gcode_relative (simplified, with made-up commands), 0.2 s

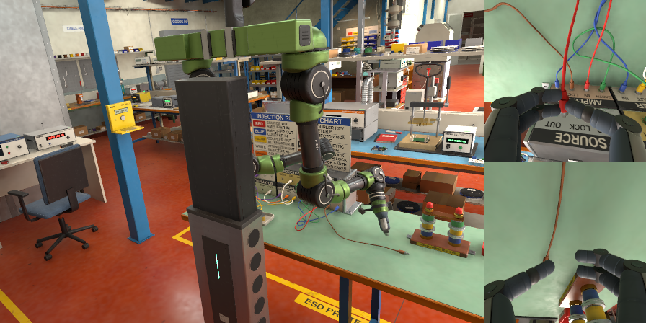R 405 -404 63, 11 -23 -97, 92 38 2, 27, tips 0 -23 130, 12 21 131, -12 22 131. L 491 -83 161, 27 -13 -95, 12 99 -10, 4, tips 0 9 126, 12 -12 131, -12 -12 132. Base. Camera -867 -721 838, 73 60 -33, 61 -79 -9

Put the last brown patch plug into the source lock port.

T1 G91 G1 X-10.1 Y-30.3 Z-11.2 A-0.4 B0.3 C-7.1 S26.8
T2 G91 G1 X20.6 Y-12.1 Z-18.0 A0.0 B0.2 C0.2 S0.0
